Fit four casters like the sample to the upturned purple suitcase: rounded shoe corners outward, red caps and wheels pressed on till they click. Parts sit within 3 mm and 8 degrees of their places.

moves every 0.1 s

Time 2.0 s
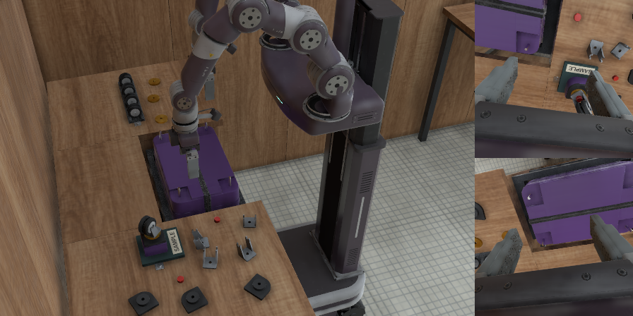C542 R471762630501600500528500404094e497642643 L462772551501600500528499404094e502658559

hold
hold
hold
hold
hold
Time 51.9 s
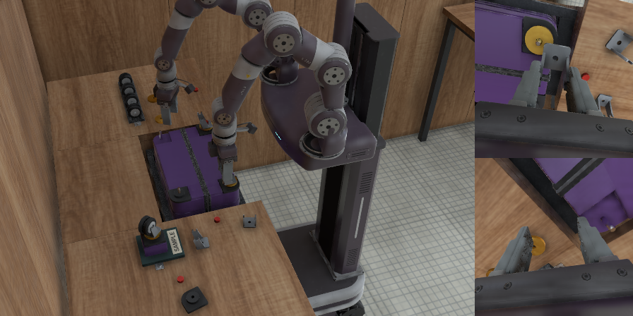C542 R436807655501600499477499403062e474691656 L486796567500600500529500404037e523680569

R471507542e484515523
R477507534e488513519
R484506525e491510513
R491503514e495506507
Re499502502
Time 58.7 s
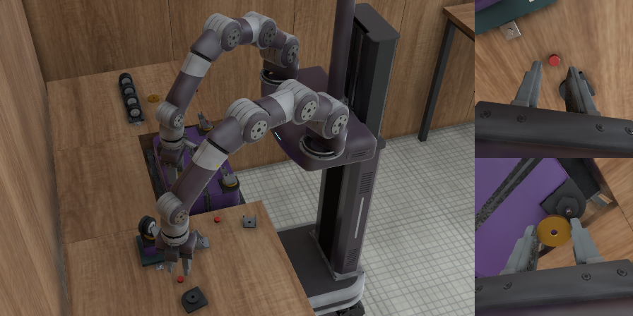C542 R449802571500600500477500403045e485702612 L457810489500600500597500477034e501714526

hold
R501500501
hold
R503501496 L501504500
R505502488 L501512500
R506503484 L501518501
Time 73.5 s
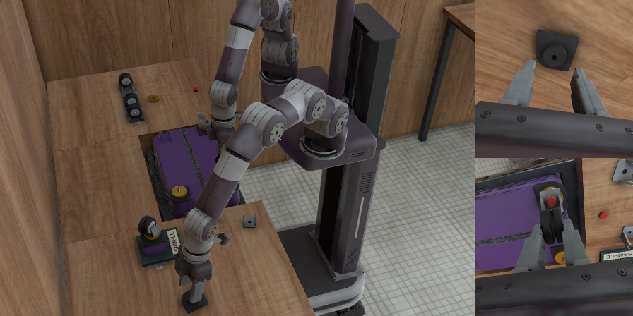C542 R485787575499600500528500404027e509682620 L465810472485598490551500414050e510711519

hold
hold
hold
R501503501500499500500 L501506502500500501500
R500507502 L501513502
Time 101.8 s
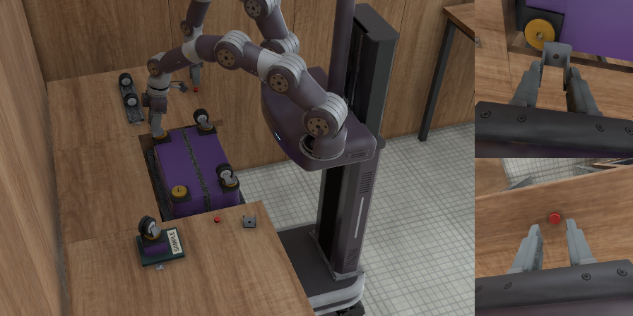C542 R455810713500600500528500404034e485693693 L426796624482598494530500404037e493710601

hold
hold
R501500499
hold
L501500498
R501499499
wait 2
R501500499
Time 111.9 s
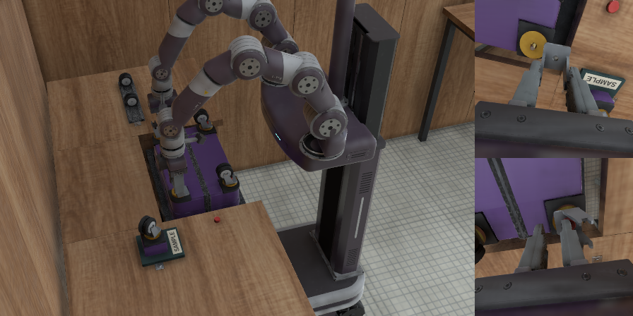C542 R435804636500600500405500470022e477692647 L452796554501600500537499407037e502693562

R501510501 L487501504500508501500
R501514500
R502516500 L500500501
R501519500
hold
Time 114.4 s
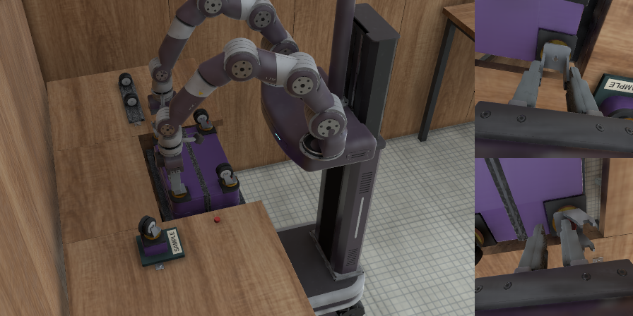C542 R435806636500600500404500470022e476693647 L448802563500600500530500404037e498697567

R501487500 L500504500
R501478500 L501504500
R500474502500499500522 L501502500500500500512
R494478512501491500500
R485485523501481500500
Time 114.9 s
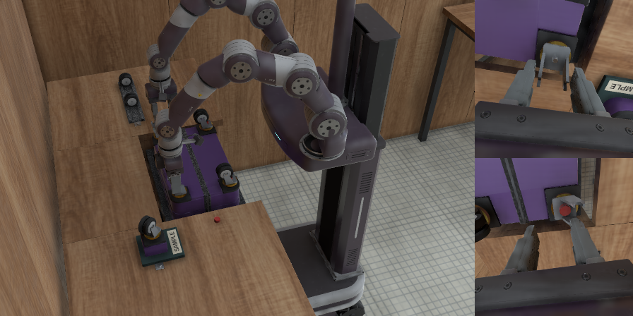C542 R434795638499600500406500465044e480688649 L448803562500600500530500404049e497698567

R477492533502472501500
R473497540503467501500 L501499500
R472501543503465502500 L501494500
R471503543502465502500 L501488500
R470505544502464502500 L501482501
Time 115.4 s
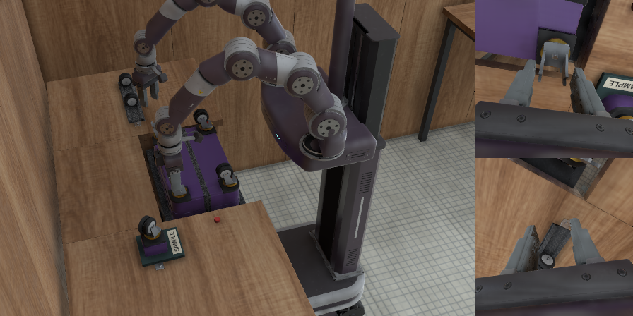C542 R418794660496600502447500415044e474691659 L448800562500600500530500404049e499696567

R471508543502464503500 L503479499500499500485
R471510542502465503500 L512481493500495500500
R472512541502466503500 L522486487500490500500
R473513539501467503500 L532495480500486500500
R475514536500470503500 L539503476500483500500
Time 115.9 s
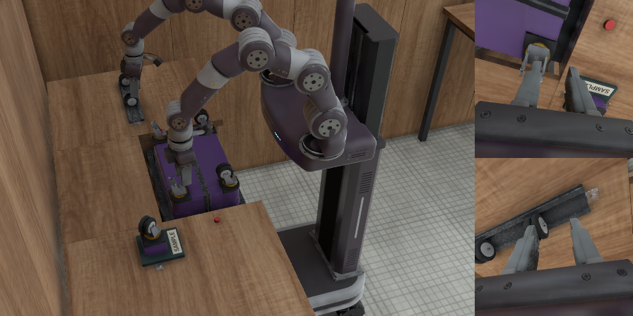C542 R404799680492600499502499400044e465703672 L456793558499600500542500409034e507688564

R480513528500476503500 L542514474500482499500
R486510520501482502500 L540522475500482499500
R493506510501490502500 L536528477500483499500
R498502503 L531530480499485500500
L525527485499488500500
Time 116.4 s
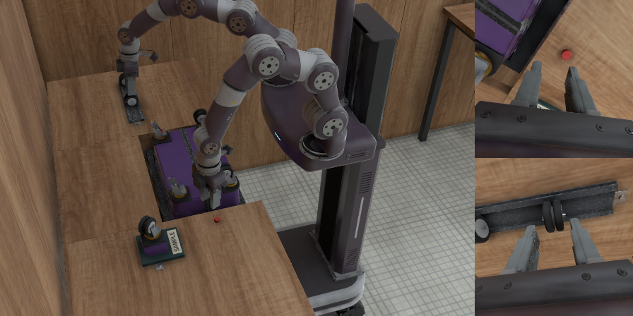C542 R398803689490599497530500405044e461711678 L476804546500600501568501426034e512688557

L517520490499492500500
L509511495500496500500
L504504498
hold
hold
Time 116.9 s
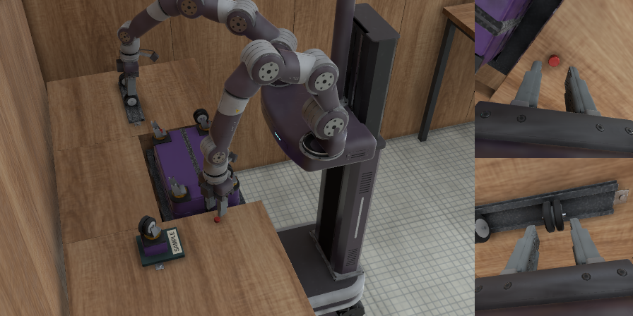C542 R398803689490599497529500404044e461710677 L481810543500600501573501432034e511691554

R501506500 L500508500
R501513499500501500500 L500516500
R501516499 L500520500499500500500
R500513500500500500500 L501517500
R501509500 L502513500500500500500
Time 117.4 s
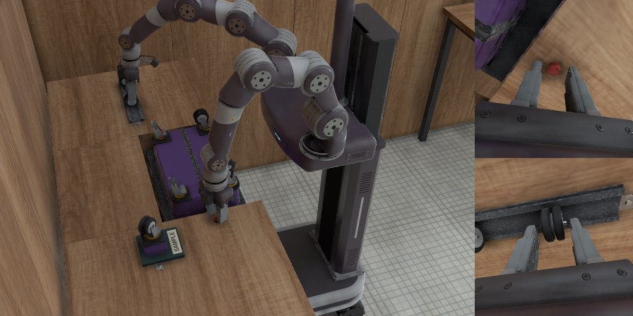C542 R398810689490599497529500404044e460714678 L481818543500600500573500432034e507696553

R501505500500500500460 L501508500500500500466
R501503500500500500460 L500504499
R501502500500500500464
L501501500
hold
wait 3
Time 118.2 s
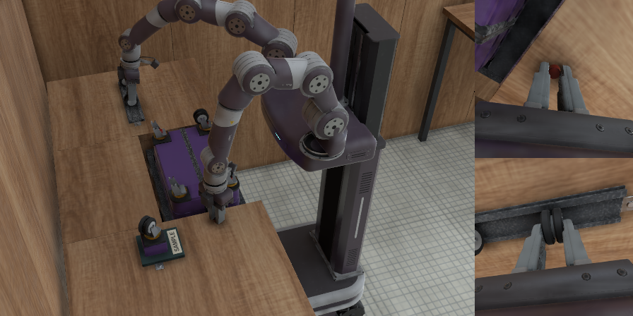C542 R398811689490599497529500404027e459715678 L480819543500600500573500432016e506698553

R501489500 L501495500
R501476499 L501488501
R503465496 L500478501500496500500
R507463490500500499500 L498470502501491500500
R512464478 L493462506501485500500
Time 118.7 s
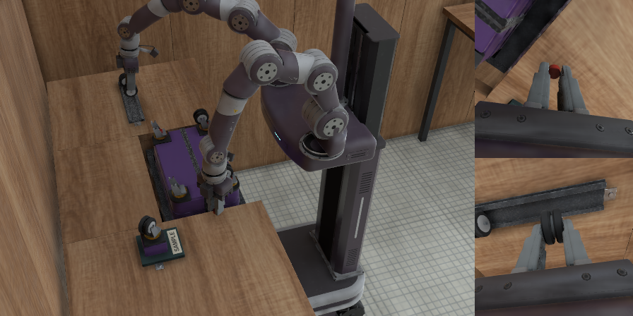C542 R399796686490599497529500404027e463706676 L479808544500600500579500439016e510691555

R518467466501500498500 L486459510500480500500
R522474457501500497500 L478464516500475500500
R525482453500499497500 L472472521501471500500
R525489451500499497500 L466482524501468500500
R526493449500500497500 L464490526501467500500
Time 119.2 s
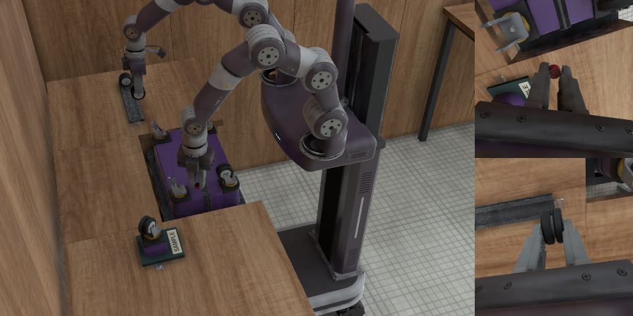C542 R411785663494600499529501404027e472692663 L465793554501600499599499486016e513685562

R526496449500500497500 L466496525501468500500
R526498449500500497500 L469500523501471501500
R525500451500500497500 L475505519500477501500
R524502455500500497500 L483507513500483501500
R519505465 L491505507501491501500
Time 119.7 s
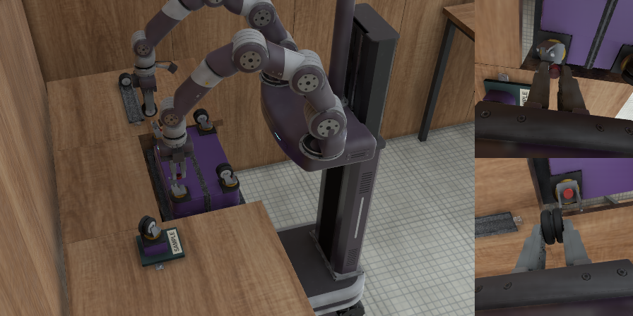C542 R424785638499600501529501404027e479687651 L452794563500600500596500528016e503690567

R514506475499499498500
R508504487
R503502496500500500500
hold
R501500500
L501501500
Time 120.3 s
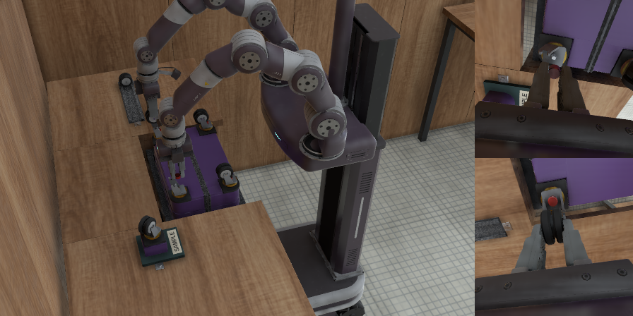C542 R426787633500600500530500404027e480688647 L451794563500600501596500529016e503691567

R502503500 L501505500
R502507500 L501510500499500500500
R501509500 L501511500
R501509500 L501510501
R501506500 L501511501
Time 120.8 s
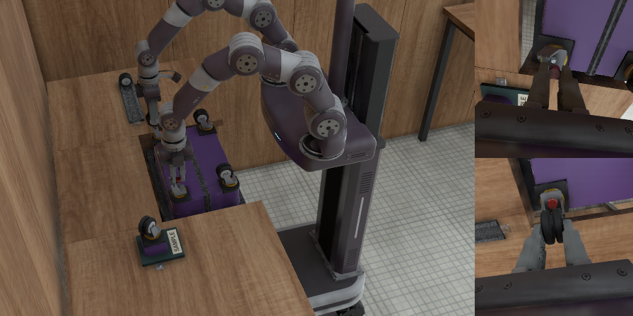C542 R426790633500600500530500404027e478689647 L451798563500600500596500529016e501693567

L501511500
L501507500
hold
L501500500
hold
L501501500
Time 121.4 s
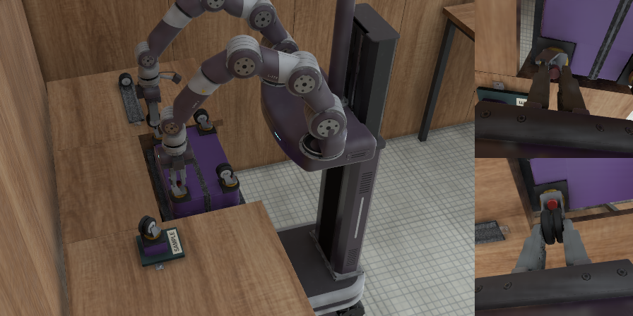C542 R426791633500600500530500404027e478689647 L451802563500600500596500529016e500695567

L501506500
L501510500
L500510500
L500507500500500500510
L501503500500500501506
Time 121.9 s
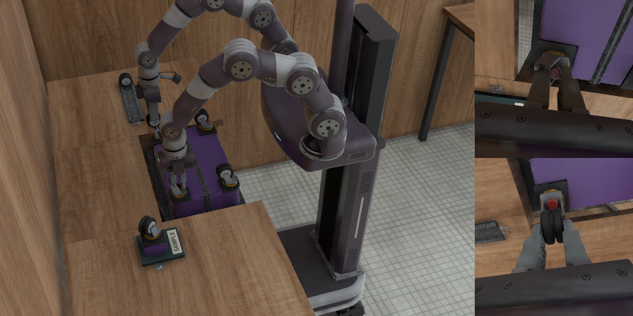C542 R426791633500600500530500404027e478689647 L451805563500600500596500529016e498697567

L501501500
L501501500500500500500
hold
hold
hold
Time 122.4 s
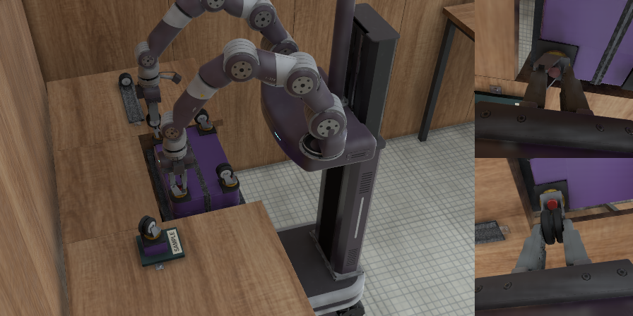C542 R426791633500600500530500404027e478689647 L451806563500600500596500529022e498697567

hold
L501500500
L502498500
L505495501
L512496504
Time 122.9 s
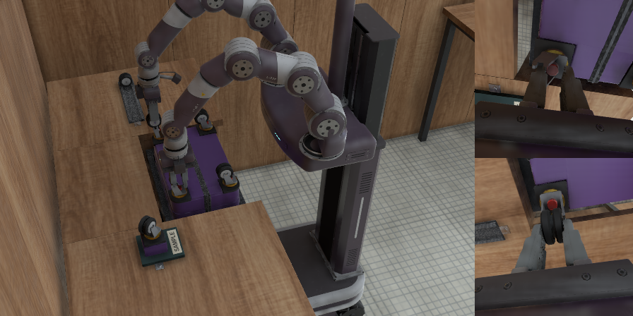C542 R426791633500600500530500404027e478689647 L452804564500600500596500529022e499696567

R502501500 L517498505
R501508500 L513502504
R501514500 L506505501
R500516500 L501510500
R500515500 L500514500
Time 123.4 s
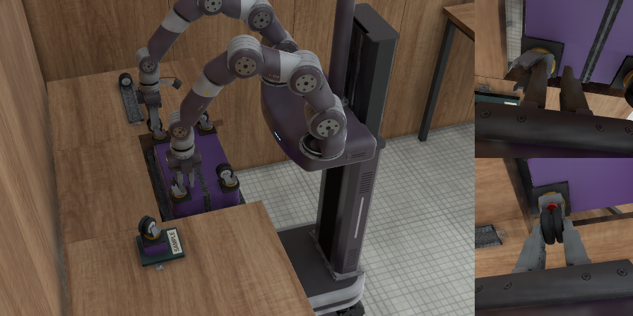C542 R426796633500600500530500404027e476692646 L457806565500600500596500529022e501695568

R501515501 L501516500
R501517501 L501520500
R501518500 L501520500
R502517500 L501519500
R496503499500500499500 L496502499500500499500
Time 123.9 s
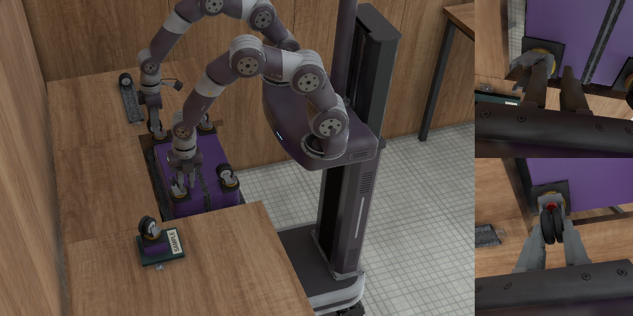C542 R426797633497600500530501404027e475693646 L457806565497600499596503529022e500695568

hold
R497503500
hold
L501503500
L500503500
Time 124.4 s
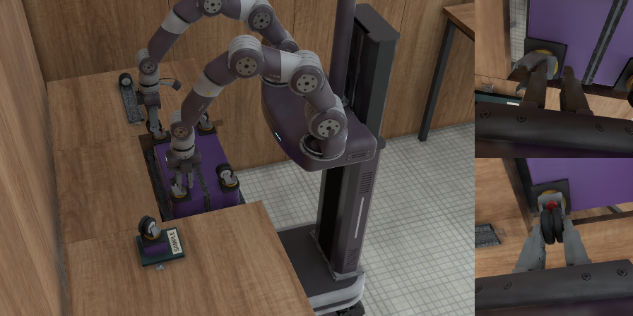C542 R426797633499600500530500404027e475693646 L456806565497600499596503529022e501695568

R499502500 L500500500501500498500
R499500500 L501494500501500497500
L501484500501500497500
R499499500 L500476500
L507478494500503500500
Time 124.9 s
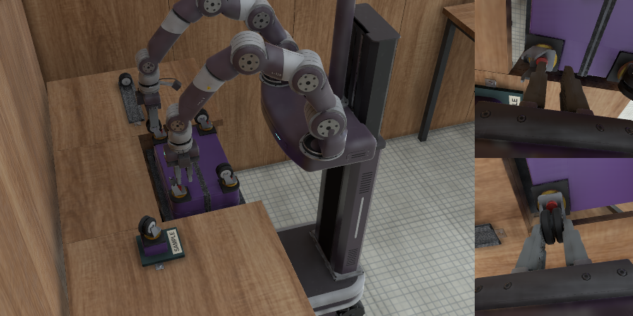C542 R426797633499600500530500404027e475693646 L456800565501600500596499529022e503692568

L518487484500508500500
L529495474500512500500
L537499466500516500500
L541500462500518499500
L542500461499518499500
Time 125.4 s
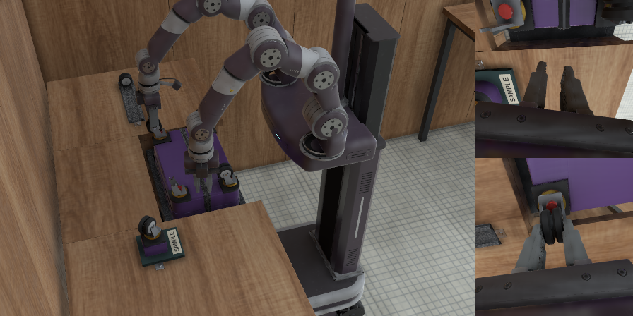C542 R426797633499600500530500404027e475693646 L473796549500600501600500503022e513685561

L541500462499517500500
L540501465499517500500
L535501469499515499500
L526501476499511499500
L517501485499507499500
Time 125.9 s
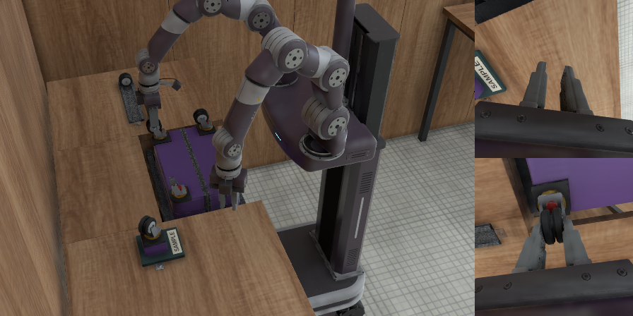C542 R426797633499600500530500404027e475693646 L491796533500600501597500477022e524681553

hold
L502501499
hold
hold
R499501500500500501512
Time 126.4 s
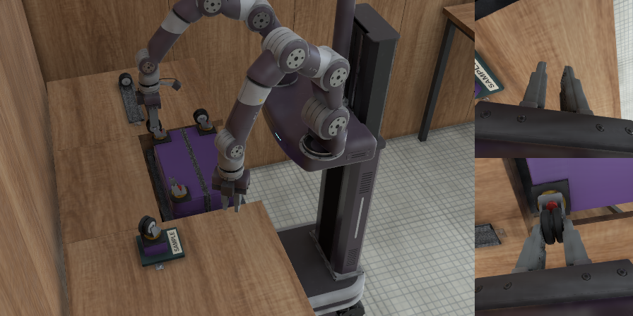C542 R426797633499600500530500404027e475693646 L492796532501600500597499476022e525681552

R499502500
hold
R500501500
hold
R501498500
R501488500
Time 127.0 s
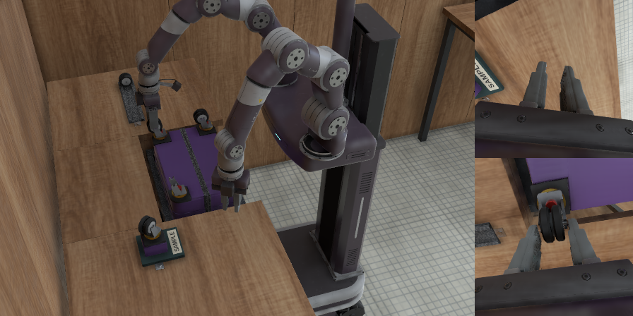C542 R425797632498600500530500404039e475693646 L492796532501600500597499476022e524681552

R500478503500500500505
R495482514499500501500
R489491527499500503500
R484497539499500504500
R481499545499500505500
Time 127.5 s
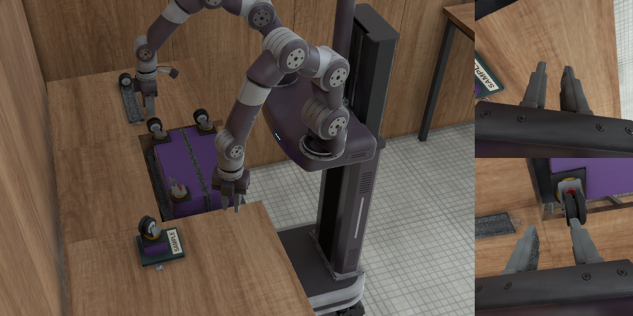C542 R421790643495600498530500405044e477689652 L492796532501600500597499476022e524681552

R481500547499500506500
R481500548499500506500
R480501548499500505500
R479502548499500505500
R480504548499501506500
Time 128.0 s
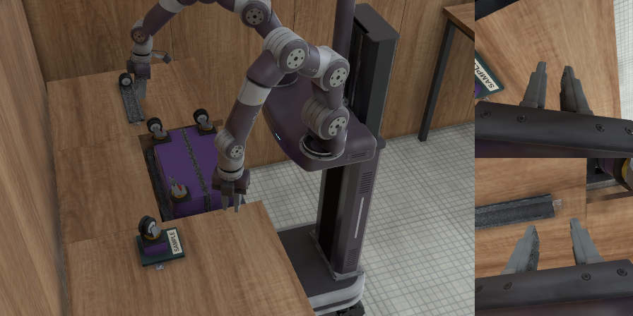C542 R411790665486599495530500405044e474692666 L492796532501600500597499476022e525681552

R481506548499501506500
R481508547499500506500
R480509547499500506500
R480510547499500506500
R480511546499500506500
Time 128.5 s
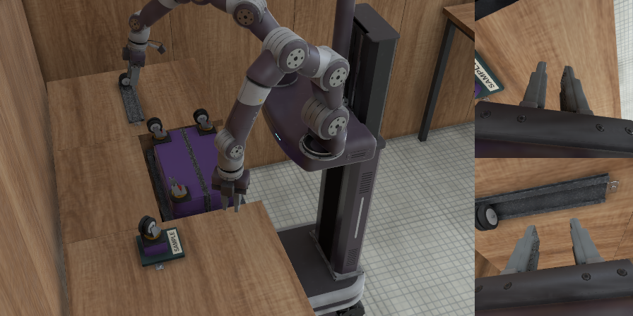C542 R399794693475597492530499404044e469701680 L492796532501600500597499476022e525681552

R480513546499500506500
R481514546499501505500
R482515543499501505500
R483514539499500506500
R487512532500500505500
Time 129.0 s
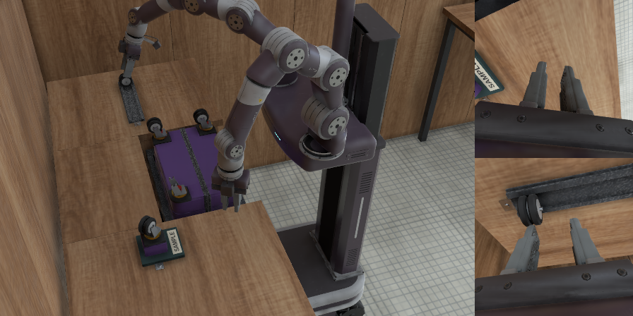C542 R389801716467594489530499405044e464718695 L492796532501600500597499476022e525681552

R491509523500501503500
R495505511
R498502503
hold
R500499500500500501500
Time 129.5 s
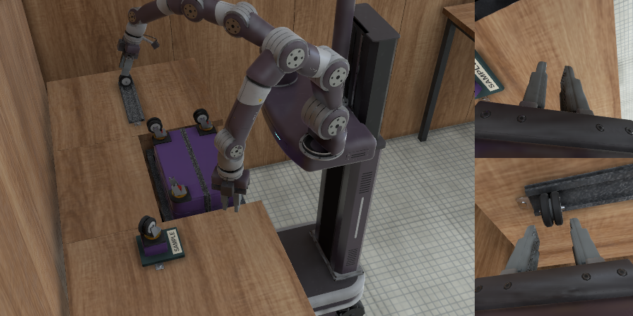C542 R386804722465593489529500404044e463725698 L492796532501600500597499476022e524681552

hold
R501500500
R501501499
R502506499
R504512500
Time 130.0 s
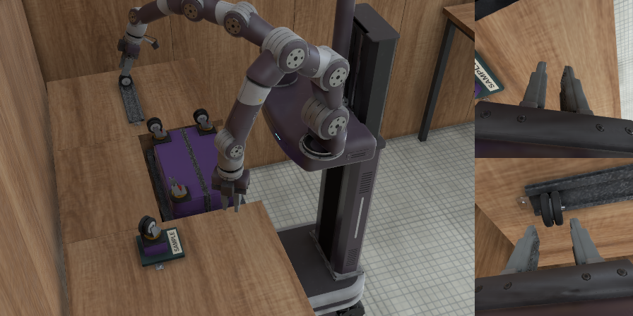C542 R386805722464593489529500404044e463725698 L492796532501600500597499476022e524681552

R504515501
R503513500
R502509500
R501506500501500500460
R501503500501500500460
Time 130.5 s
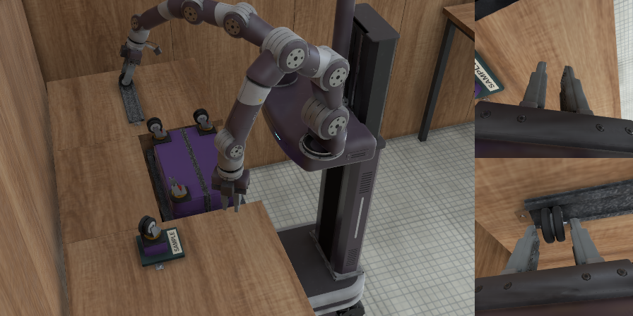C542 R388811723464593489529500404033e463728699 L492796532501600500597499476022e524681552

R501501499500500500467
hold
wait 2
R501499500
R501489500
R501476499
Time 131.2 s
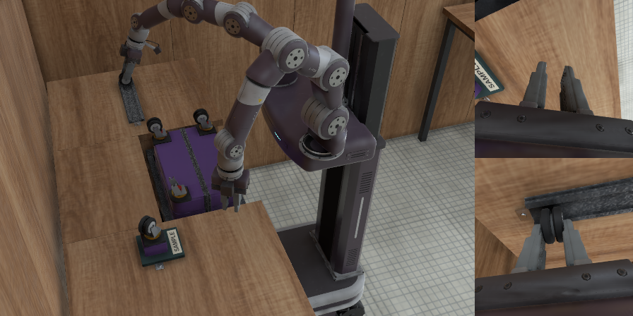C542 R388808723464593489529500404027e463726699 L491796532501600500597499476022e524681552

R502468491500500499500
R503468481
R503472467501500498500
R505476456
R506481449500500498500
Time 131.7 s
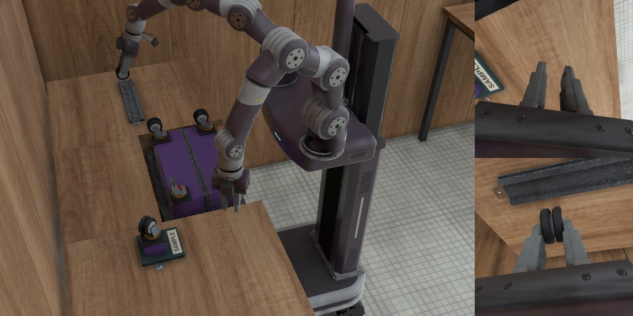C542 R389793707466594491529501404027e465711690 L492796532501600500597499476022e524681552

R507485446500500497500
R507489446500500497500
R507491445500500498500
R509492445500500498500
R510493445500500497500
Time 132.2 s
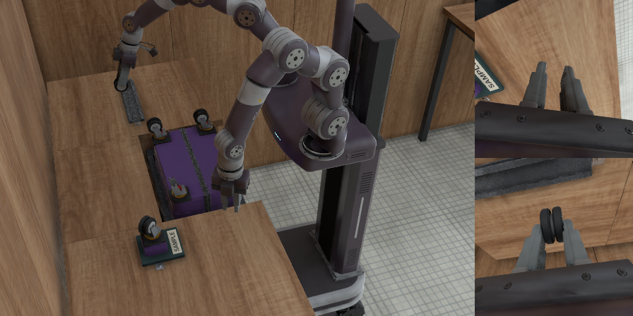C542 R393788678470595492528501404027e469699674 L492796532501600500597499476022e524681552

R511495445500499497500
R511496445500499498500
R513496446500500498500
R515496446500500497500
R516497447500500497500
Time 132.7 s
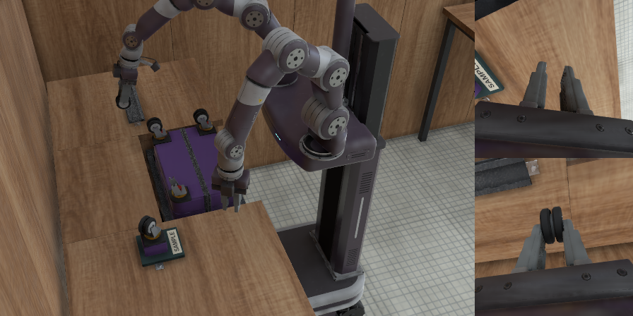C542 R400786649475596493528501404027e472693659 L492796532501600500597499476022e524681552

R517498447500500498500
R520499448500500498500
R522499448500500497500
R523499449500500497500
R524500450500500497500
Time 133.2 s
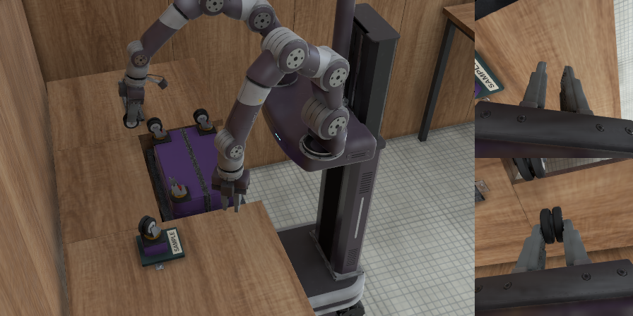C542 R410785622479598495528501404027e477691645 L492796532501600500597499476022e524681552

R525500451
R526500450500499498500
R528500451500499497500
R529501452500500497500
R530501453500500497500
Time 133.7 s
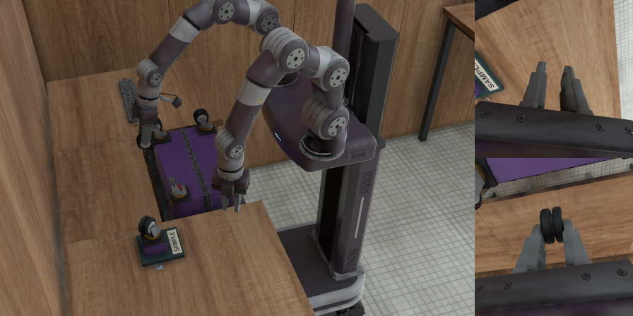C542 R425785596483598496528501404027e483691631 L492796532501600500597499476022e524681552

R530501453500500497500
R531501453
R532502455500500498500
R531502457500500497500
R529503461
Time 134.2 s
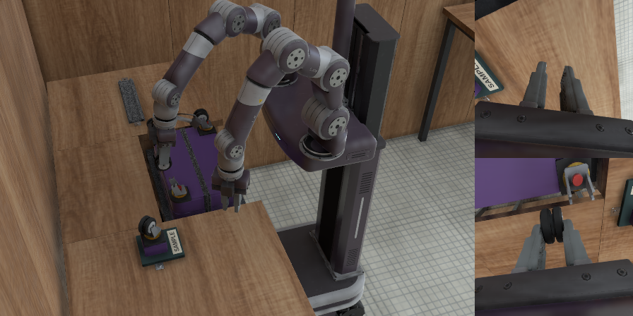C542 R440786574486599497528501404027e489695618 L492796532501600500597499476022e524681552

R523504468499500498500
R516505478
R509504489
R503501497
hold
hold
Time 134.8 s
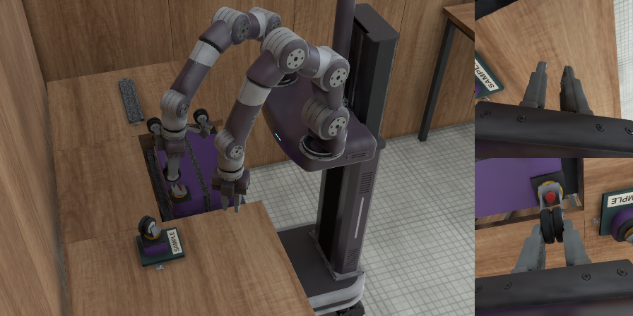C542 R447788563488599497528500404027e491698613 L492796532501600500597499476022e524681552

hold
R500502501500499500500
R499505501500499499500
R500508501
R500509500
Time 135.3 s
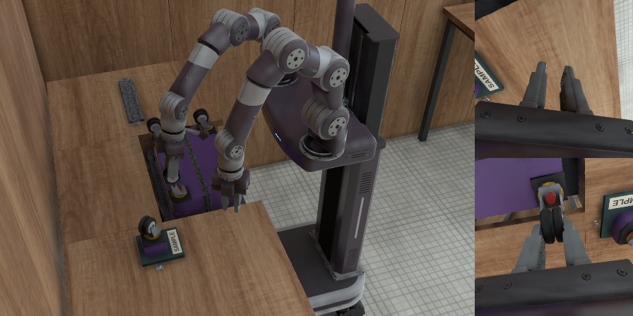C542 R447790563489599497529500404027e491699612 L492796532501600500597499476022e525681552

R500506500
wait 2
R501499501
R501501501
R501507501
R500514501
